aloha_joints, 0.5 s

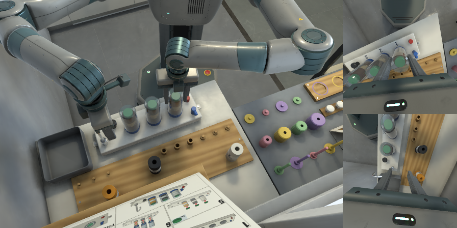R joints 106 39 -89 92 102 -100 121, 636 -239 241, 0 0 -100, 92 38 0, 56. L joints 103 13 -95 112 -80 83 -74, 477 -34 135, 0 0 -100, -14 99 0, 57. Torso joints 593. Base. Camera 933 -56 964, -43 1 -90, -1 100 1
[1.792, 0.229, -1.659, 1.955, -1.391, 1.453, -1.296, 0.44, 1.845, 0.684, -1.552, 1.600, 1.785, -1.750, 2.116, 0.43, 0.593, 0.000, 0.000, 0.000]

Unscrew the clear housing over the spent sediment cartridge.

[1.870, 0.217, -1.748, 1.954, -1.344, 1.365, -0.017, 0.36, 1.845, 0.684, -1.553, 1.600, 1.785, -1.750, 2.117, 0.43, 0.593, 0.000, 0.000, 0.000]
